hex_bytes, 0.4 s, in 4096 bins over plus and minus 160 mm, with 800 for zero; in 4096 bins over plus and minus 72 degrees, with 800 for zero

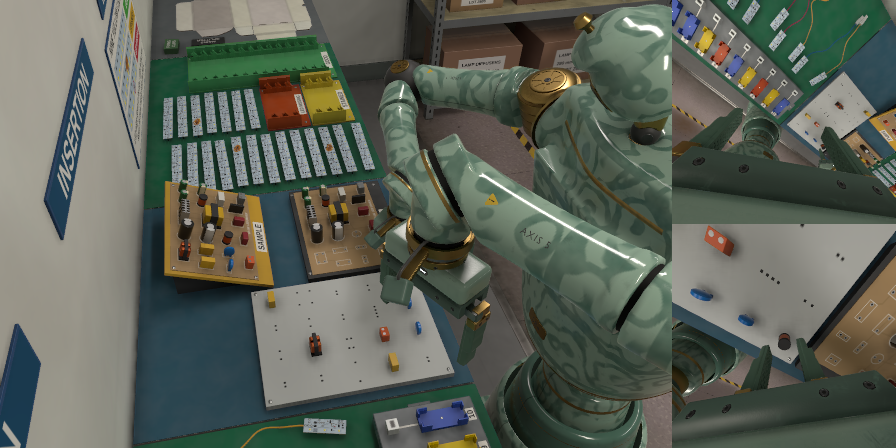R 122 886 837, 0 100 0, -83 0 55, 35. L 102 572 454, 0 100 0, -66 0 75, 110. Base. Camera 931, -1 68 74, 100 1 0

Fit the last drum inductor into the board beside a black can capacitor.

7EC8018AA8007FF810ADF800800800800800800000800800800
